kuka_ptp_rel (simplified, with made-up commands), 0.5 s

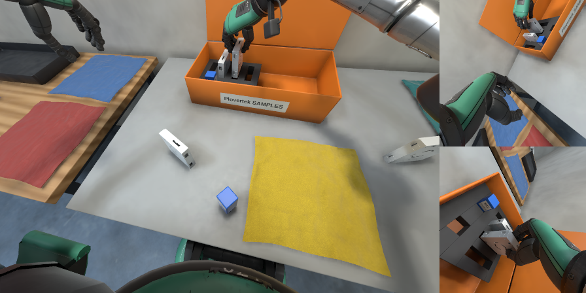R joints 105 10 -80 58 92 -56 -52, 698 74 114, 45 -3 -89, 3 100 -1, 15, tips 15 33 124, 21 63 125, 4 63 125, -13 62 121, -28 61 109. L joints 90 96 -47 119 93 -76 -4, 471 390 209, 10 23 -97, -91 42 0, 45, tips 14 -16 124, 21 -77 125, 4 -77 125, -12 -77 122, -28 -79 109. Torso joints 140. Base. Head 12 44. Camera 191 17 359, 49 15 -86, 20 -98 -6

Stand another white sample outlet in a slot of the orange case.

R: PTP_REL {A1 -0.44, A2 -0.04, A3 -0.14, A4 0.18, A5 -0.34, A6 0.42, A7 0.16}
R: GRIP(0.6)
L: GRIP(45.7)
